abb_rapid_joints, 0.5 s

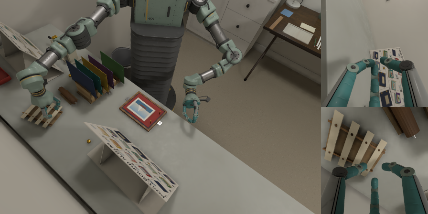R joints 82 32 -77 6 -131 101 55, 603 -533 75, 0 0 -100, 39 92 0, 39, tips 0 -28 147, 24 14 146, -23 14 146. L joints 60 39 -100 102 122 79 100, 647 179 94, 99 -7 -8, 9 18 98, 9, tips 0 23 147, 7 -3 146, -7 -3 146. Torso joints 362. Base. Camera 1164 -119 968, -56 13 -82, 4 99 12
T_ROB_R: MoveAbsJ [82.1,31.9,-76.7,5.9,-131.0,101.4,55.4], vmax, fine, tool0;
T_ROB_R: g_MoveTo 39.2;
T_ROB_R: Set_thumb [0.0,-27.9,146.7];
T_ROB_R: Set_index [23.6,14.1,146.1];
T_ROB_R: Set_middle [-23.4,14.2,146.1];
T_ROB_L: MoveAbsJ [60.3,39.1,-100.0,101.8,122.4,79.2,100.1], vmax, fine, tool0;
T_ROB_L: g_MoveTo 9.5;
T_ROB_L: Set_thumb [0.0,22.9,146.5];
T_ROB_L: Set_index [6.9,-3.4,146.3];
T_ROB_L: Set_middle [-6.9,-3.2,145.8];
Set_torso [361.6];
Set_base [0.0,0.0,0.0];

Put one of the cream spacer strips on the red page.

T_ROB_R: MoveAbsJ [80.4,34.0,-74.1,11.0,-133.0,101.3,58.2], vmax, fine, tool0;
T_ROB_R: g_MoveTo 39.3;
T_ROB_R: Set_thumb [0.0,-28.5,146.3];
T_ROB_R: Set_index [23.2,13.7,146.0];
T_ROB_R: Set_middle [-23.5,14.2,146.1];
T_ROB_L: MoveAbsJ [60.2,39.1,-100.0,101.6,122.3,79.2,100.2], vmax, fine, tool0;
T_ROB_L: g_MoveTo 7.4;
T_ROB_L: Set_thumb [0.0,23.4,146.2];
T_ROB_L: Set_index [5.0,-3.5,145.7];
T_ROB_L: Set_middle [-5.4,-2.8,145.1];
Set_torso [362.9];
Set_base [0.1,0.0,0.0];
